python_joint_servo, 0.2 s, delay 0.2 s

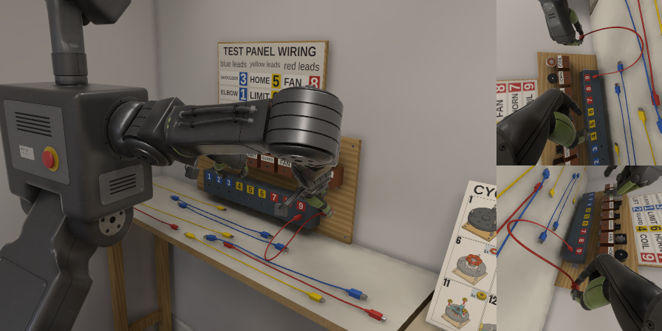R joints 45 106 -70 128 45 -11 -13, 405 -410 142, 60 -34 -72, 52 85 2, 1, tips 15 35 124, 16 57 125, 7 44 64, -10 41 57, -22 41 51. L joints 80 -13 -89 108 26 -109 37, 373 -150 196, 58 40 -71, -57 82 -1, 15, tips 15 -25 124, 15 -68 125, 7 -43 74, -10 -41 66, -21 -39 59. Torso joints 411. Base. Camera -467 -751 509, 81 53 -27, 55 -84 1
right.servo_j([0.782, 1.847, -1.223, 2.228, 0.785, -0.197, -0.235])
right.gripper.move(0.001)
right.move_thumb(0.015, 0.035, 0.124)
right.move_index(0.016, 0.057, 0.125)
right.move_middle(0.007, 0.044, 0.064)
right.move_ring(-0.010, 0.041, 0.057)
right.move_little(-0.022, 0.041, 0.051)
left.servo_j([1.394, -0.229, -1.554, 1.888, 0.445, -1.896, 0.640])
left.gripper.move(0.015)
left.move_thumb(0.015, -0.025, 0.124)
left.move_index(0.015, -0.068, 0.125)
left.move_middle(0.007, -0.043, 0.074)
left.move_ring(-0.010, -0.041, 0.066)
left.move_little(-0.021, -0.039, 0.059)
torso.move(0.411)
base.move(0.000, 0.000, 0.000)

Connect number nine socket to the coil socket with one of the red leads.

right.servo_j([0.178, 1.969, -0.694, 2.176, 1.129, 0.026, -0.474])
right.gripper.move(0.000)
right.move_thumb(0.016, 0.038, 0.123)
right.move_index(0.017, 0.053, 0.124)
right.move_middle(0.007, 0.044, 0.065)
right.move_ring(-0.010, 0.042, 0.058)
right.move_little(-0.022, 0.041, 0.052)
left.servo_j([1.394, -0.228, -1.554, 1.889, 0.446, -1.895, 0.640])
